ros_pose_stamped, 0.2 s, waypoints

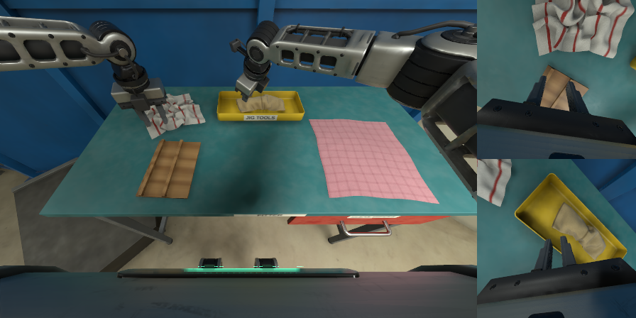R 610 -32 972, 44 11 -89, 76 -58 29, 17. L 491 254 964, 7 4 -100, 26 -97 -2, 40. Base. Head 0 55. Camera 112 0 1298, 57 0 -82, 0 -100 0
right_pose: {position: {x: 0.6100, y: -0.0319, z: 0.9717}, orientation: {x: 0.861, y: 0.453, z: 0.225, w: 0.052}}
right_gripper: {position: 0.0170}
left_pose: {position: {x: 0.4914, y: 0.2537, z: 0.9640}, orientation: {x: -0.991, y: -0.130, z: -0.039, w: 0.017}}
left_gripper: {position: 0.0399}
base: {forward: 0.0000, left: 0.0000, turn_left: 0.000}
head: {pan: -0.002, tilt: 0.960}

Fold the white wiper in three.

right_pose: {position: {x: 0.6039, y: -0.0011, z: 0.9726}, orientation: {x: 0.879, y: 0.412, z: 0.237, w: 0.035}}
left_pose: {position: {x: 0.4961, y: 0.2615, z: 0.9560}, orientation: {x: -0.984, y: -0.169, z: -0.052, w: 0.021}}
left_gripper: {position: 0.0359}
